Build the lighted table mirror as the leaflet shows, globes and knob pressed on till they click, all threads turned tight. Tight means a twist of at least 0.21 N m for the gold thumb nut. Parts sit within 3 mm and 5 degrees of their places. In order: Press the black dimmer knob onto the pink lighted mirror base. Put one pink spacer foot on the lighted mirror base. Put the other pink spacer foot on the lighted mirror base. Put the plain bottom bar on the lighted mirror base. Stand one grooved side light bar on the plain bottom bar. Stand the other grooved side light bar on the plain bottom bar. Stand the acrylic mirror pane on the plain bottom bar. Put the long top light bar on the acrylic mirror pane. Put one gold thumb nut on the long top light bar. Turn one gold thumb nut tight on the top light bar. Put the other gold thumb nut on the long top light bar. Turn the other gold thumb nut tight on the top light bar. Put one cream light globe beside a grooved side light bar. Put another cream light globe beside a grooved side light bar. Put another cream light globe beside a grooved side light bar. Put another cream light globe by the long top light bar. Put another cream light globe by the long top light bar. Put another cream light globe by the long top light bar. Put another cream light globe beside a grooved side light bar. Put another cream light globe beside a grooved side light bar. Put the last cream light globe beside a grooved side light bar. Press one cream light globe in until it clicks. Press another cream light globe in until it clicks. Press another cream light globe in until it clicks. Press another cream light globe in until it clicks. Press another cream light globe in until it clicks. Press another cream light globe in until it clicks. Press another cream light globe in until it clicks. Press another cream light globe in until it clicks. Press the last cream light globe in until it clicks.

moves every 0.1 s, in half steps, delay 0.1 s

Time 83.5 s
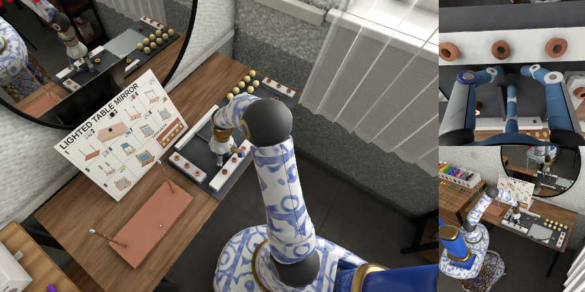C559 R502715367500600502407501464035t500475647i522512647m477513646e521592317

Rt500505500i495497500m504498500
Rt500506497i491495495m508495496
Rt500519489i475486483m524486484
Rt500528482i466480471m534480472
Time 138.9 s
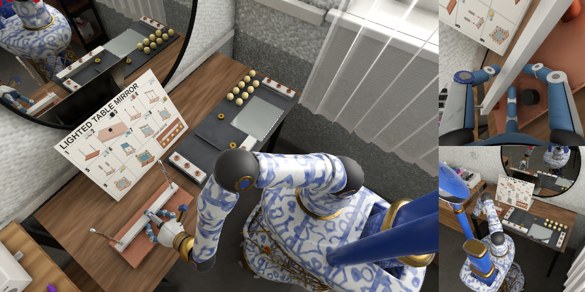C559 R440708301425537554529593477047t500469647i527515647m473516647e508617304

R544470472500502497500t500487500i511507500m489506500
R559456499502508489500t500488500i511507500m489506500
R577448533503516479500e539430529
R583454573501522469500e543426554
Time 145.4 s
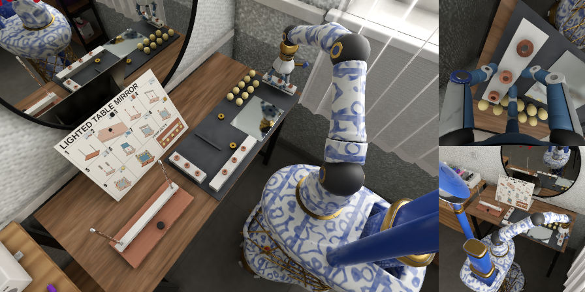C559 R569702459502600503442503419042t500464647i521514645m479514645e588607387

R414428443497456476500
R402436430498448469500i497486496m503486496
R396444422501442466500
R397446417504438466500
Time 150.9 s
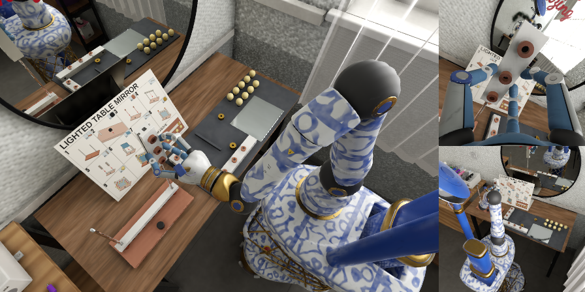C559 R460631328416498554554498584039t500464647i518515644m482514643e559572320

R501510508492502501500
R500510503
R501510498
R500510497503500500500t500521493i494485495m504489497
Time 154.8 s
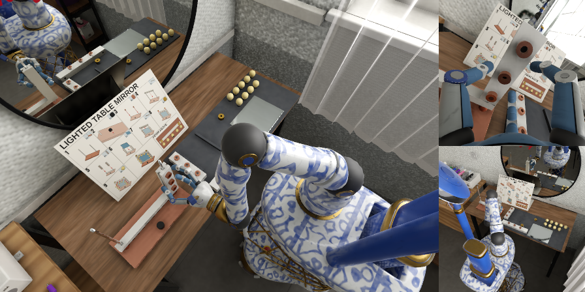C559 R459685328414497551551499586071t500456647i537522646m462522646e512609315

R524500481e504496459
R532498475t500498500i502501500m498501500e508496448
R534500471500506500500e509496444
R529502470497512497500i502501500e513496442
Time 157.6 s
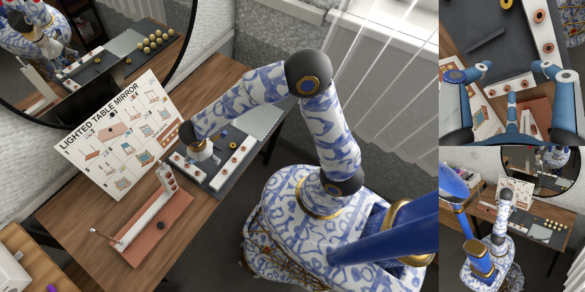C559 R485695360507597524490524404075t500454647i539523646m461523646e543584343

R507510586481560515500
R503508572485548514500
R500506551489532512500
R502502534493520508500
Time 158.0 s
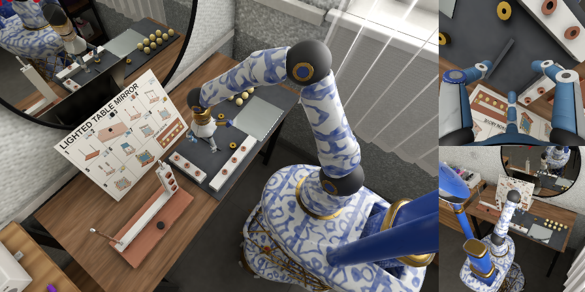C559 R486697379502600506444506417075t500454647i539523646m461523646e547588356

R501500517496510505500
hold
hold
hold
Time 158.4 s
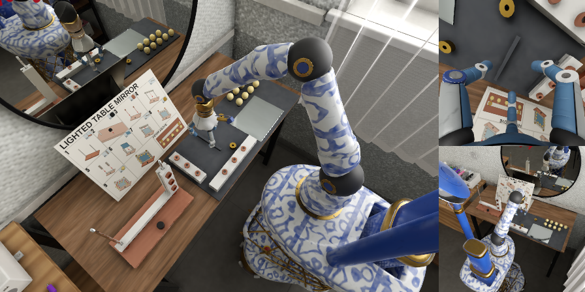C559 R486698382499600503439502421075t500454647i539523646m461523646e548588358

hold
hold
B500503500
B500511500
B500523500
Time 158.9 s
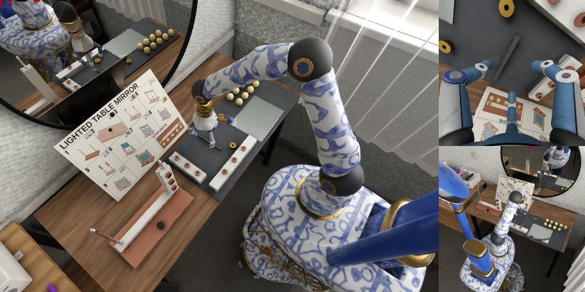C559 R486697381499600503439502421075t500454647i539523646m461523646e548588357

B500534500
B500542499
B500547499
B499548499
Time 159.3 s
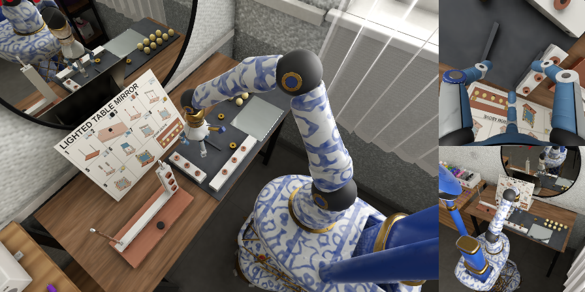C559 R476697367499600503439502421075t500454647i539523646m461523646e538588343

B499545500
B500539499
B500529499
B500518500
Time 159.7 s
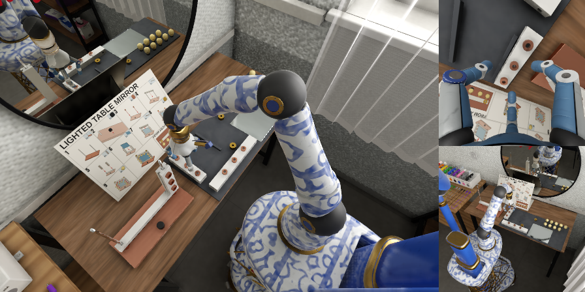C559 R467697355499600503439502421075t500454647i539523646m461523646e530588332

hold
hold
hold
hold
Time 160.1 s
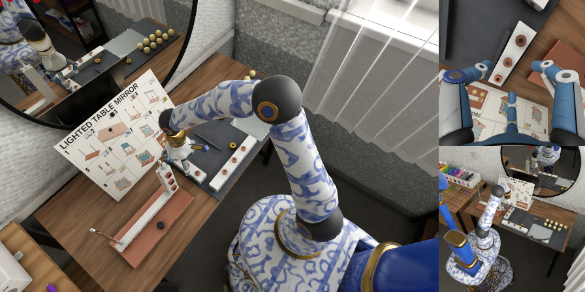C559 R465698353499600503439502421075t500454647i539523646m461523646e527588328

hold
R500518500t500501500i500499500
R502538501
R501552498
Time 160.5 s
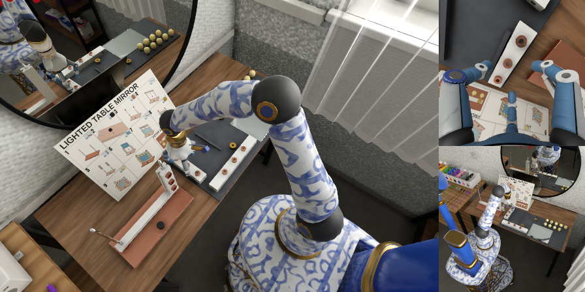C559 R465700353499600503439502421075t500455647i540523646m461523646e526589329

R501554498
R501548498
R502536501
R500520500
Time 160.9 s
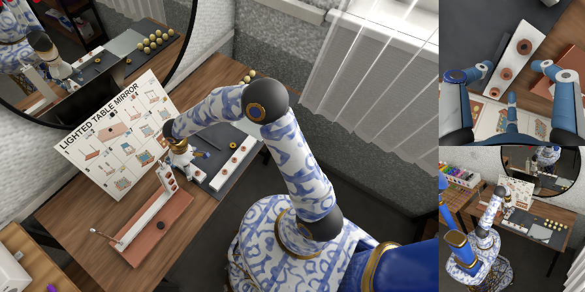C559 R465711353499600503439502421075t500455647i540522646m461523646e522594332

hold
hold
Rt500503500i497499500m502499500
Rt500509500i493496500m507496500
Rt500512500i489494500m510494500
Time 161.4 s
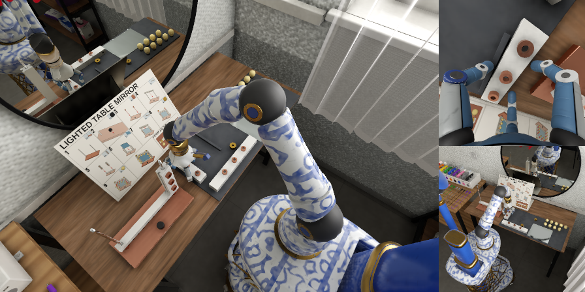C559 R465712353499600503439502421072t500457647i539522646m461523646e521594333

Rt500513500i490494500m510494500
Rt500500499i490495500m510494500
Rt500504498i496498499m503498499
Rt500511496i490493496m509493496
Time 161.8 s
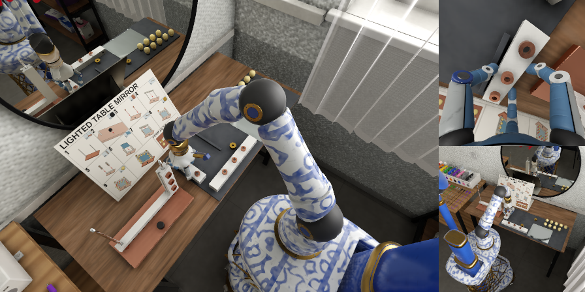C559 R465712353499600503439502421053t500464647i529517647m471517647e521594333

Rt500520494i486490493m514490493
Ri486489493
Rt500520493i486486493m514488494
Ri489486495m510488496
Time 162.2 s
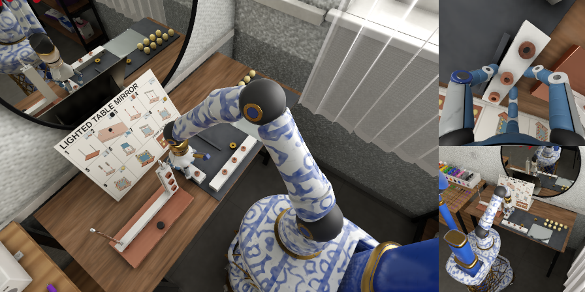C559 R465712353499600503439502421045t500466646i523517644m477517644e521595333

Rt500519494i490486495m509487496
Ri491485495
R500496500
R500488500i492485495m508486495
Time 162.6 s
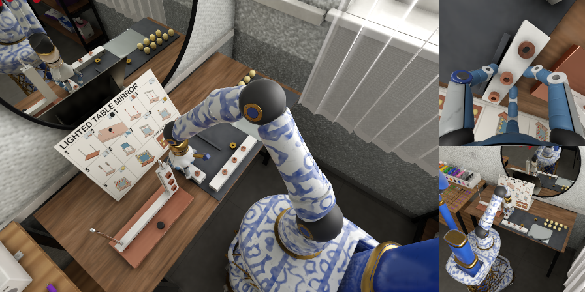C559 R465712353499600503439502421044t500466647i523516645m477516645e521594333

R500474500i486490494m513490494
R500458500501496498500
R498440499504488498500
R494420500512474495500i489488494m509489495
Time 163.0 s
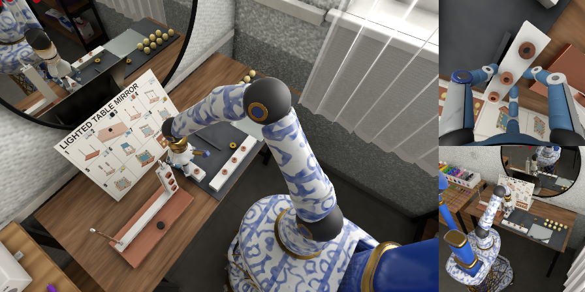C559 R465704353500600504442503418041t500466647i519517644m481517644e524591330

R493400502522458493500
R493384502532444488500i492487495m508488495
R495374503537438485500
R493370502540438482500
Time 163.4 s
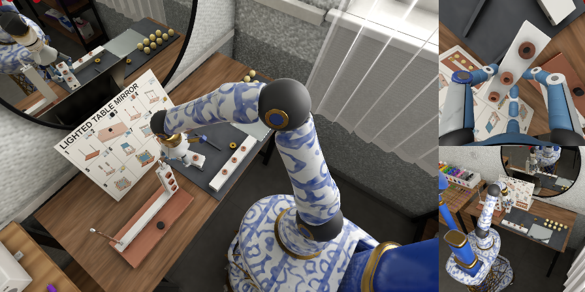C559 R464681354502597525475525406040t500466647i519517644m481516644e530581318

R491370495543438482500
R489378485544438480500
R486388474543438479500
R479402460544438477500i492486494m507487495
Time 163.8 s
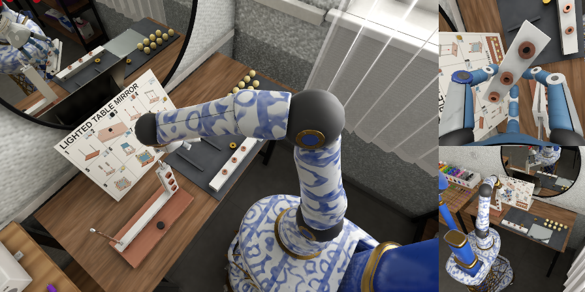C559 R462654351498584554522553418040t500466647i519517644m481516644e537574304

R475414446544438477500
R469430430541438478500
R465442419540438476500i493486495m507487495
R462456407540436476500
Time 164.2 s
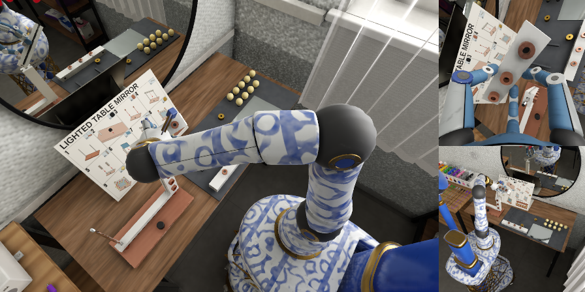C559 R456640340484568571557565450040t500466647i519516644m481516644e542571296

R461464399541436478500
R458468396543438479500i494485495
R457470395545442479500
R454472395550444480500
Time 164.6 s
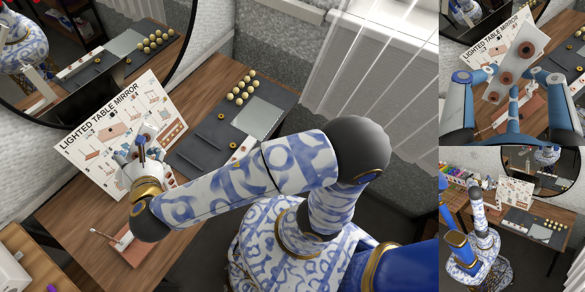C559 R447631319460549577579561502040t500466647i519516644m481516644e544570290

R452472394551446481500m506487496
R451474393556452482500i490490495m509490495
R448478390559456485500e432522499
R445484387562460488500
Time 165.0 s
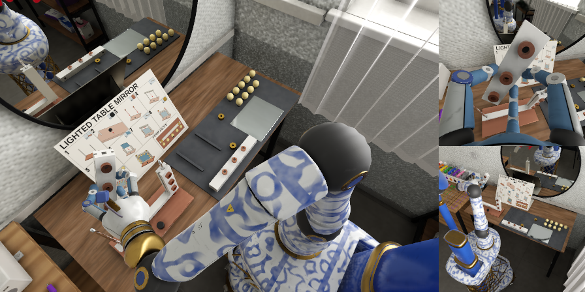C559 R436625297438527574577539550040t500466647i519516644m481516644e538572289

R445490393560464492500
R450500405552470495500
R453510426542476497500
R459518464527484500500
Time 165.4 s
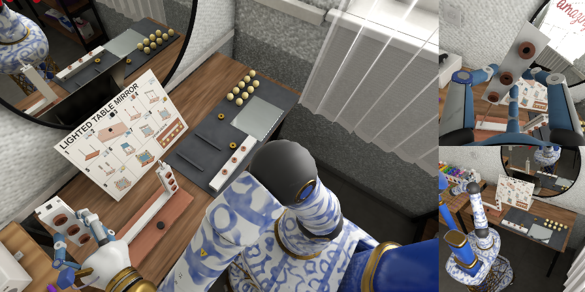C559 R425623275423503564564508576040t500466647i519517644m481516644e522579286

R467520495513492501500i492488495
R482514508
hold
hold
